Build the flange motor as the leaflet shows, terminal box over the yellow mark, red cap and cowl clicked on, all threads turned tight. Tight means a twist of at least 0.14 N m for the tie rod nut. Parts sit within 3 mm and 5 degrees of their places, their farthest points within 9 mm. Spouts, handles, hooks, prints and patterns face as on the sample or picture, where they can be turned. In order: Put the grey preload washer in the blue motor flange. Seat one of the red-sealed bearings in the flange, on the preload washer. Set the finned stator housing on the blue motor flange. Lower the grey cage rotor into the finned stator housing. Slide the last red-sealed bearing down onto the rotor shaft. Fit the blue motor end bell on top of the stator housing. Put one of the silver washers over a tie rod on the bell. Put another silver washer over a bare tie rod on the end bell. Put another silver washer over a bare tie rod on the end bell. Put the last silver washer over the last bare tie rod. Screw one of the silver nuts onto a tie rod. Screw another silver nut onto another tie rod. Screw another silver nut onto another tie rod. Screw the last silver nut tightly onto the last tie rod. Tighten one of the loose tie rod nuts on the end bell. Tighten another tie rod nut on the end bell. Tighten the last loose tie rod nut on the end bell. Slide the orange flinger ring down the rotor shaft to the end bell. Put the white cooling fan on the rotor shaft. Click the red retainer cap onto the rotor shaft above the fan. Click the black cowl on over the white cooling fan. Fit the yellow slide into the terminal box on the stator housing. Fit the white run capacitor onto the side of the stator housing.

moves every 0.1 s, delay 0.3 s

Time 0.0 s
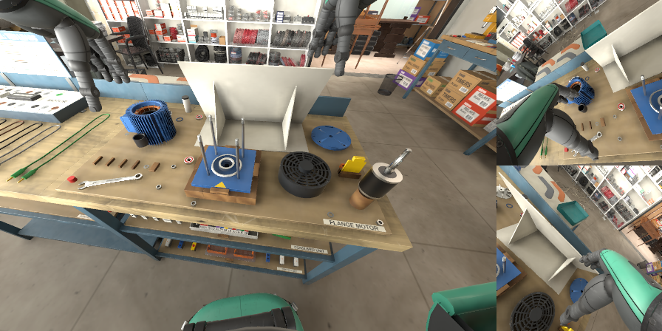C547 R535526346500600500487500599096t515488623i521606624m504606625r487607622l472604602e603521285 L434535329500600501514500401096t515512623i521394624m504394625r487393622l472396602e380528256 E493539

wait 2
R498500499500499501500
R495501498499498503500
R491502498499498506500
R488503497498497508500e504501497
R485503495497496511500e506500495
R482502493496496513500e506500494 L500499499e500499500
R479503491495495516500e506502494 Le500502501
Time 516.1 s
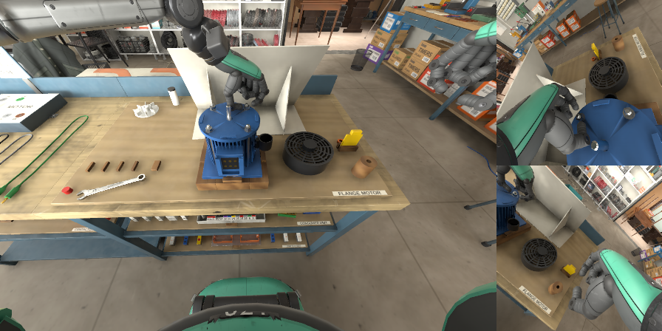C551 R577537313500600500478500598011t517528606i518565607m507543574r490540566l479539560e626535232 L496561347500600500411500454013t517473607i517433608m506457574r491460564l479461559e407514287 E498543

hold
hold
hold
L500500500499502500500t500499499i500501499
L499500500500500500500t500496498i500504498m500500499r500499499l501500499
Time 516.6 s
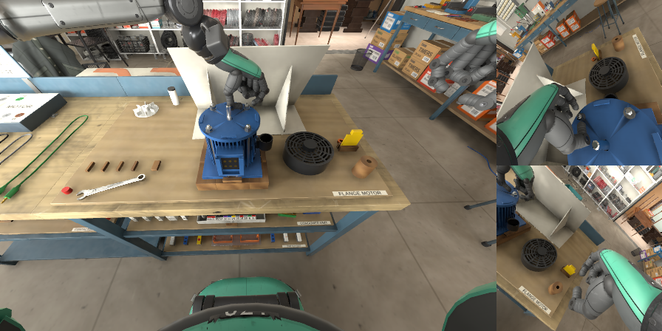C551 R577537313500600500478500598011t517528606i518565607m507543574r490540566l479539560e626535232 L496561347500600501411500455013t517473607i517433608m506457574r490460566l478461560e407514287 E498543

L499500500500484500500t500498499i500502499m501500500e500484494
L499500499500466501500t500500501i500500501m500500501r499500500l501500500
L499499499500468500500t500497501i500504501r500500501
L500497499501482500500
Lt500496500i500505500
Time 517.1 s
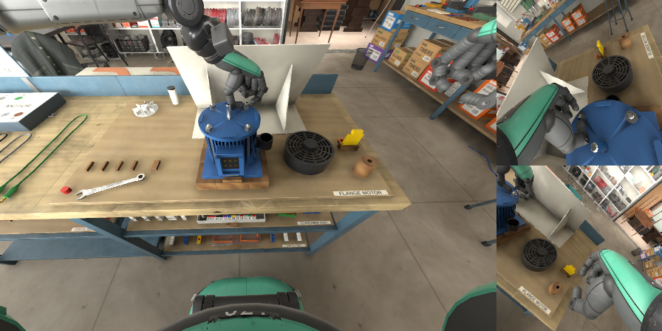C551 R577536313500600500478500598011t517528606i518565607m507543574r490540566l479539560e626534232 L496560346500600500418500442010t517471605i518435607m506457574r490459565l479461559e407511286 E498543

L500500500500501500500t500497500i501505500
Li501505500
L499500500500499500500t500498500i501505500e501497499
L500499500500506500500t500499498i500503498e499503501
L501500500500519500500t502486492i503514490m500500498r500500498l500500498
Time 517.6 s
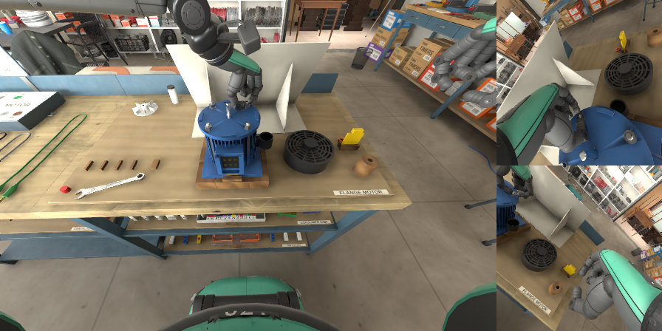C551 R577536313500600500478500598011t517528606i518565607m507543574r490540566l479539560e626534232 L496560346500600500433500426003t517467606i518441608m506457574r490459566l479461560e408504283 E498543

L500501500500529500500t503480488i504519486m500500497r500500497l500500497
L500500500500531499500t502482490i504517488l500500498e501522510
L501500500500524499500t500492496i502509495m500501500r500500501l500500501
L501500500500514500500t499501500i500500499m500500502
L500500500500504500500t499502500i500499500r500500502
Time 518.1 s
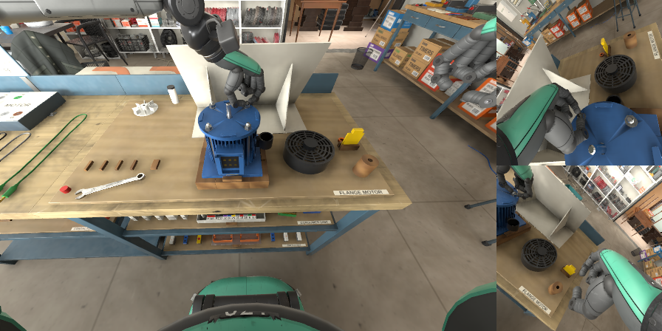C551 R577536313500600500478500598011t517528606i518565607m507543574r490540566l479539560e626534232 L496560346500600500415500448001t518466606i518442608m506457572r491460564l479461557e407509285 E498543

L500500500500498500500t499503500i499498500
L499500500500494500500t500503500i500497500
L500500500500493500500t500504500i499496500
L500499500500494500500t500504500i499493500
Ll500500501
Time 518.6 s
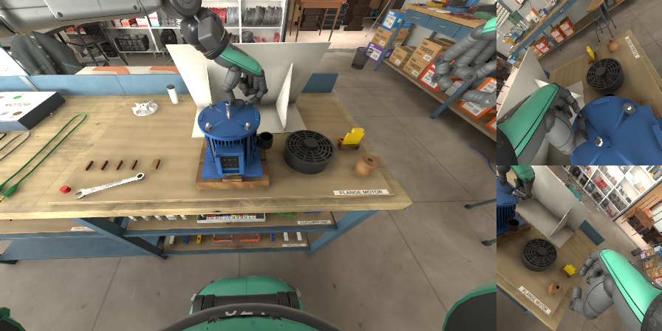C551 R577536313500600500478500598011t517528606i518565607m507543574r490540566l479539560e626534232 L496560346500600500408500461004t518468606i518441608m506457574r491460566l479461559e407513287 E498543

L500500499
hold
Lt500499501i500501500
L500499500500501500500
L500499500500502500500t500499500
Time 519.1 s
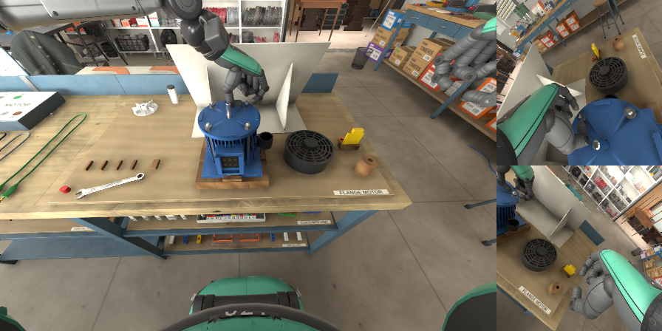C551 R577536313500600500478500598011t517528606i518565607m507543574r490540566l479539560e626534232 L496560346500600500411500455012t518473606i517434608m506457574r491460566l479461560e407512286 E498543

L500500500500490500500e501488496
L499501499500470501500
L498499498500457501500e508458484
L499499498500454500500
L499499499501453500500
L499500499501450501500e537466493
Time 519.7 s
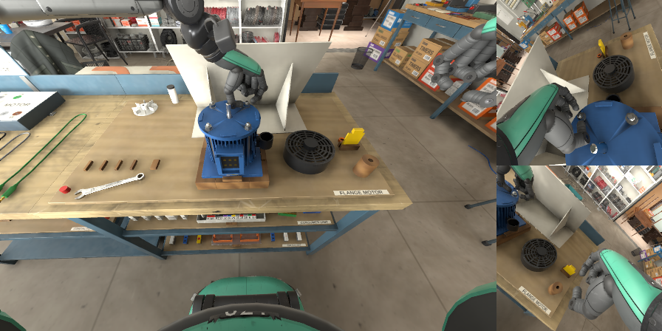C551 R577536313500600500478500598011t517528606i518565607m507543574r490540566l479539560e626534232 L496560346500600500420499440011t518471606i517434608m506457574r491460566l479461560e407507284 E498543

L499500499500451501500t500498500i501504500
L500499500500467501500t500496500i501505500
L500499500500486500500t500496500i501505500
L499500499500498500500t500497500i500505500
L499500499500502500500t500498500i500505500
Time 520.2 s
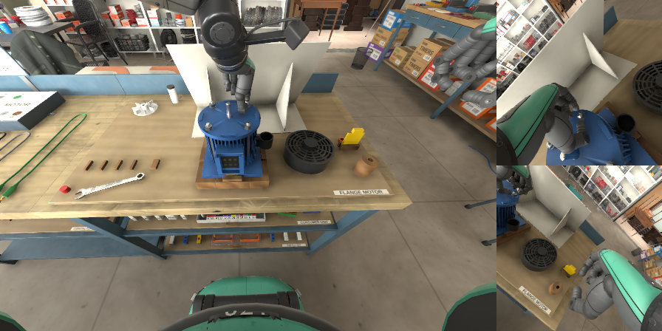C551 R577536313500600500478500598011t517528606i518565607m507543574r490540566l479539560e626534232 L496560345500600500493500400010t518471606i518435608m506457574r491460566l479461560e422489280 E498543

L500500500500500500500t500498500i501505500
L501500500500502500500t500501500i500501499
L501500500500519500500t500496497i501506496m500500499r499500499l500500499e485505499
L501500500500538500500t501489494i502511493m500500497r499500497l500500497
L500500501500547500500t502486492i503514491r500500497l501500497
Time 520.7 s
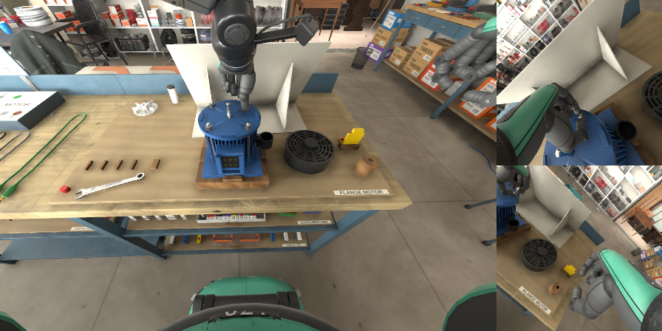C551 R577536313500600500478500598011t517528606i518565607m507543574r490540566l479539560e626534232 L496560346500600500505500400002t518467607i518442609m506457574r491460566l479461560e424488280 E498543

L500500501500548499500m500500497r500500497e467532506
L501500501500547499500t502485492i503516491m500500497r500500497l501499497
L501500501500546499500t501485492m500500497
L501500500500547499500m500500497r500500497l500500498
L501500500500548500500m500500497r500499497l500500498e506535518
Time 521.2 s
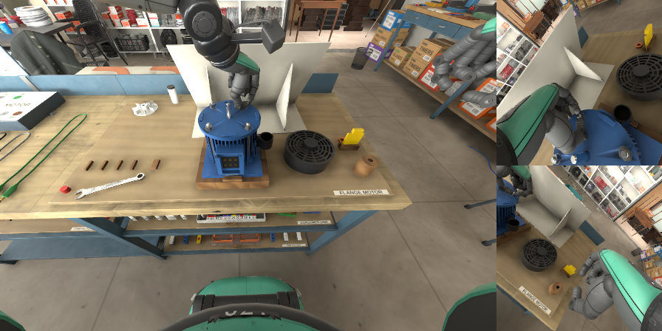C551 R577536313500600500478500598011t517528606i518565607m507543574r490540566l479539560e626534232 L496560346500600500446500416001t518466606i518442608m506457571r490460563l479461557e411497281 E498543

L501500500500549500500
L502500499500547499500t500488494i503512493m500500498
L501500499499532499500t500496498i501505497m500500501r500501501e522513513
L500501498500515500500t499500500i498500499l500500501
L500501499500503500500t500502500i495498500
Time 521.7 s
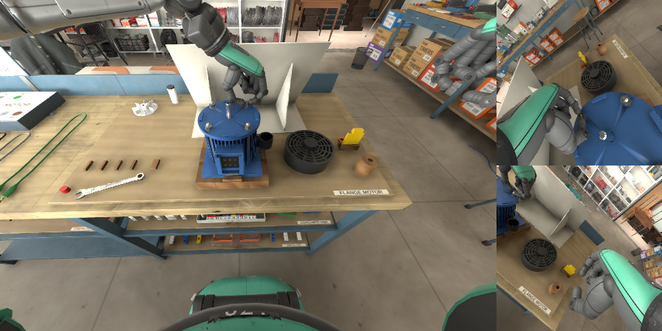C551 R577536313500600500478500598011t517528606i518565607m507543574r490540566l479539560e626534232 L497560346499600500401499484001t519466607i518442609m506457566r490459558l479460553e411516289 E498543

L500501500500494500500t500503500i498498500
L499501501500476501500t500503500i499497500
L498500501500459501500t500506500i499493499m500500501r500500501l501500501e475479484
L498499499500451500500t499505500i499493499m500500504r500500502l500500502
L498499498500453500500t499502500m500500506l500500503
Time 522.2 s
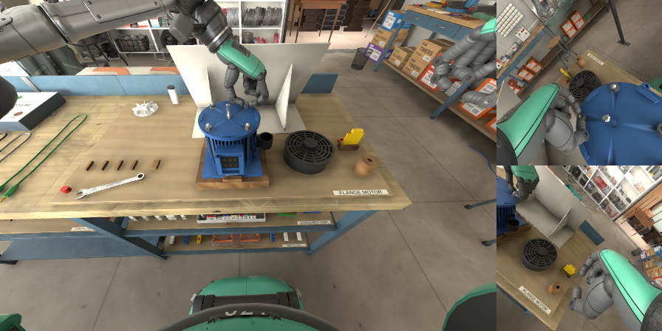C551 R577536313500600500478500598011t517528606i518565607m507543574r490540566l479539560e626534233 L497560346500600500401500510004t519468607i519441609m506457567r490460559l478460554e415520293 E498543

L499499499500469500500r500500502l500500503e497473487
L500499500500487500500m500500503r500500502
L501500500500497500500r500500502l500500502
L500500500m500500501r500500502
Lr500500502
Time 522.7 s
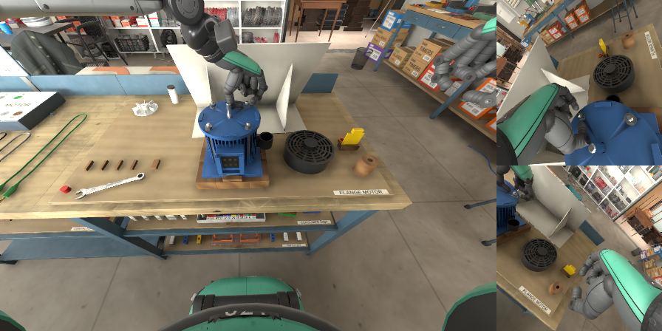C551 R577536313500600500478500598011t517528606i518565607m507543574r490540566l479539560e626534233 L496560346500600500418500442013t518473607i517433608m506457572r490460562l478460557e407507285 E498543

Li500501500r500500503l501501501
L500499500500502500500t500499500r500500502
L500500500500503500500t500498500i500503500
L500500500500501500500t500495500i501505500
L500500500500498500500i501505500
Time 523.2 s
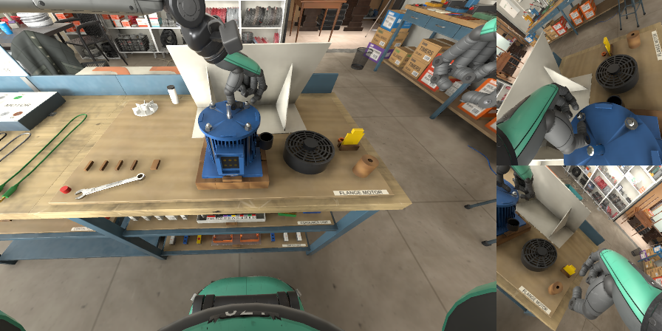C551 R577536313500600500478500598011t517528606i518565607m507543574r490540566l479539560e626534232 L496560346500600500420500440012t518473607i517433608m506457574r490460566l479461559e408506284 E498543

L500499500500500500500i501505500
L500499500500502500500t500498500i500505500
L500500500500501500500i500505500
L500500500500499500500t500498500i500505500
L500500499500509500500t500498498i501504498
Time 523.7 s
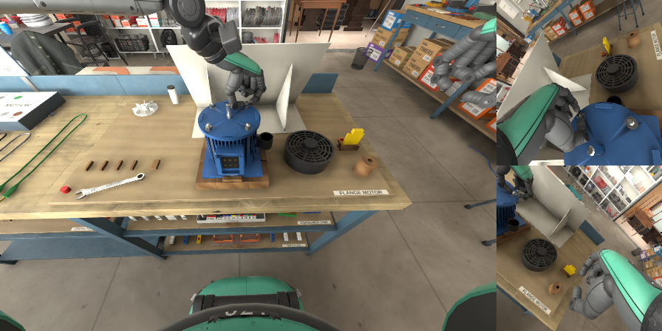C551 R577536313500600500478500598011t517528606i518565607m507543574r490540566l479539560e626534232 L496560346500600500419500441005t518468607i518439608m506457574r490460566l479461560e408506284 E498543

L500500499500522500500i501504497m500500499r500499499l500500499
L500501500500529500500t500496498i501506497r500499498
L501500500500530499500t500497499i501505498m500500499
L501500500500522499500t500499499i501502499r500501500e507514508
L500501499500512500500t499500500i500499500m500500501r500501501l500500501
